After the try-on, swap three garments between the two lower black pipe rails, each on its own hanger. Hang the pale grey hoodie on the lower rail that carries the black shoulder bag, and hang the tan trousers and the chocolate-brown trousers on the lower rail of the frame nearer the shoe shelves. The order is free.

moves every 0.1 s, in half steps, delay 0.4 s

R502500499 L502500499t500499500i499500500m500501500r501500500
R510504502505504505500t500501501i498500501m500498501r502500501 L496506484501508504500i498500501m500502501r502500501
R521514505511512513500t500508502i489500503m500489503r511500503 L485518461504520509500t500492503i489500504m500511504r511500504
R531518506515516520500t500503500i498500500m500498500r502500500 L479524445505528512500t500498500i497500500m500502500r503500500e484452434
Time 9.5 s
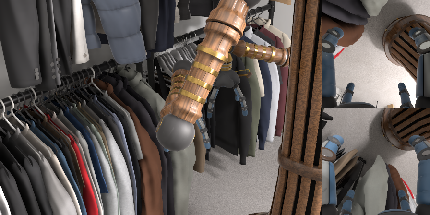C526 R563697657500600500431500427196t500390679i609500679m500609679r391500679e664647671 L515700598500600500569500573196t500610679i610500679m500390679r390500679e505637495

R534518505515516520500t500503499i498500499m500498499r502500499 L478526441505530514500t500497499i497500499m500503499r503500499e499456430
R534520505515514520500t500501498i500500498m500500498r500500498 L480526441507530514500
R533522506515514520500t500503499i497500499m500497499r503500499 L479526443507530514500t500497500i498500499m500502499r502500499
R531520508515516520500t500504500i497500500m500496500r504500500 L477526443505530514500t500496500i497500499m500503499r503500499e501448438
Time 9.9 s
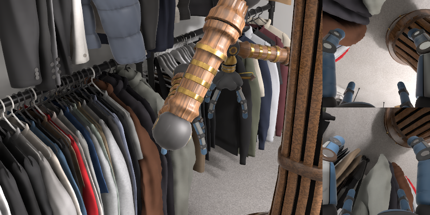C526 R565699658494600506427500432189t500395680i604500681m500604681r396500681e669645672 L513703592496600502576502565190t500605680i604500681m500396681r396500681e503633490

R531520508513516520500t500505500i495500500m500495500r505500500 L477526443505530514500t500495500i496500500m500504500r504500500e527458435
R533520506513514520500t500509500 L477526443505530514500t500491500i496500500m500504500r504500500e548466432
R533520506515514520500t500508500i496500500m500496500r504500500 L477526443505530514500t500492500i495500500m500505500r505500500e560470433
R531522506515516520500t500508500i492500500m500492500r508500500 L477528443505530512500t500492500i490500500m500510500r510500500e566470436
